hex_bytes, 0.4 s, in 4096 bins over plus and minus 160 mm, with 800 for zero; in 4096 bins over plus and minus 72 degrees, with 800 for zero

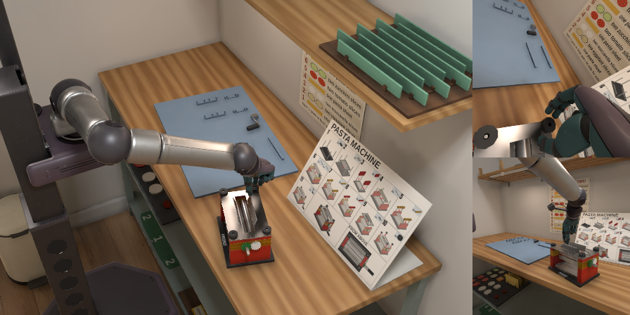R 41 1157 1215, 0 100 0, 44 0 90, 36, tips 15 21 124, 23 72 126, 6 73 125, -10 41 65, -21 39 60. Base. Camera 1290, -1 65 76, 100 1 0

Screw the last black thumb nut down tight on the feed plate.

7FC80380E80280261CA458008008008077F07FD7FE7F27FE8007F380A800800800800800800
